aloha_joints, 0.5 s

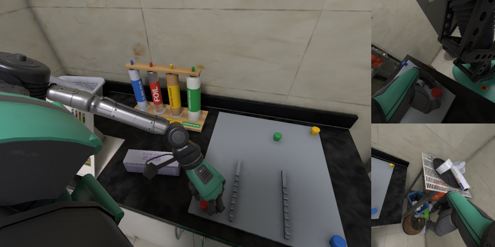R joints 29 98 -2 135 82 -78 54, 395 -301 1131, 0 0 -100, 99 -14 0, 11, tips 14 28 124, 15 65 125, 7 44 74, -10 41 66, -22 39 60. L joints 86 80 -117 128 102 -40 -63, 278 183 833, 0 0 -100, 6 100 0, 32, tips 15 -23 125, 23 -69 126, 6 -70 126, -10 -40 66, -21 -39 60. Torso joints 287. Base. Head 42 40. Camera 99 57 1347, 52 51 -69, 66 -75 -5
[1.502, 1.396, -2.036, 2.230, 1.785, -0.701, -1.105, 0.34, 0.015, -0.023, 0.125, 0.023, -0.069, 0.126, 0.006, -0.070, 0.126, -0.010, -0.040, 0.066, -0.021, -0.039, 0.060, 0.508, 1.705, -0.030, 2.362, 1.427, -1.364, 0.944, 0.12, 0.014, 0.028, 0.124, 0.015, 0.065, 0.125, 0.007, 0.044, 0.074, -0.010, 0.041, 0.066, -0.022, 0.039, 0.060, 0.287, 0.000, 0.000, 0.000, 0.728, 0.695]

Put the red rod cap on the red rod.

[1.498, 1.393, -2.037, 2.228, 1.781, -0.695, -1.104, 0.18, 0.015, -0.030, 0.124, 0.023, -0.063, 0.125, 0.006, -0.064, 0.125, -0.010, -0.040, 0.065, -0.021, -0.039, 0.060, 0.506, 1.705, -0.028, 2.362, 1.427, -1.364, 0.944, 0.12, 0.014, 0.028, 0.124, 0.015, 0.065, 0.126, 0.007, 0.044, 0.073, -0.010, 0.041, 0.065, -0.021, 0.039, 0.060, 0.287, 0.000, 0.000, 0.000, 0.726, 0.695]
